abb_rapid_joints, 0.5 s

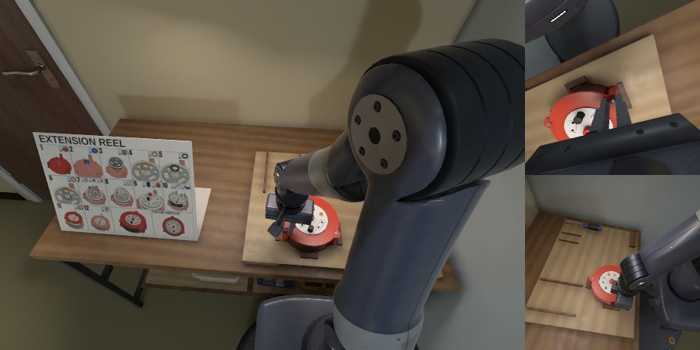R joints -23 24 118 0 38 -151, 338 117 885, 0 0 -100, 10 99 0, 14. Torso joints 491. Base. Camera 16 159 1511, 62 4 -78, 7 -100 0
MoveAbsJ [-22.8,23.7,118.4,-0.2,38.0,-151.0], vmax, fine, tool0;
g_MoveTo 13.7;
Set_torso [491.4];
Set_base [0.0,0.0,0.0];

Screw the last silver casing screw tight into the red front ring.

MoveAbsJ [-22.9,23.8,118.5,-0.3,37.8,-167.5], vmax, fine, tool0;
g_MoveTo 0.0;
Set_base [-0.1,0.0,0.0];
